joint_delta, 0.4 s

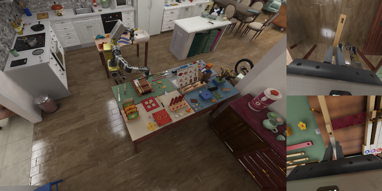R joints 86 71 -107 87 90 -69 96, 428 -439 80, 0 0 -100, -98 -19 0, 11. L joints 109 69 -94 123 103 -98 55, 350 271 283, 0 0 -100, 0 -100 0, 11. Torso joints 453. Base. Camera 39 -1678 1407, 16 58 -80, 97 -24 3

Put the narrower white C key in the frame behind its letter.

R494497499494500507498489 L500500500500500500500489 B500500500
